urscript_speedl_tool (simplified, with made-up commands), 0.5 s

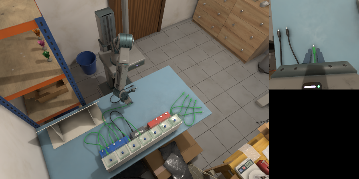R -11 1214 656, 36 91 18, 46 -1 -89, 17. Base. Camera 1266, 2 84 53, 100 -2 0

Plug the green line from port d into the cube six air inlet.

speedl(in_tool([-0.016, -0.003, 0.045, 0.03, -0.03, -0.04]), a=5)
rq_move(215)
set_base([0.000, 0.000, 0.000])
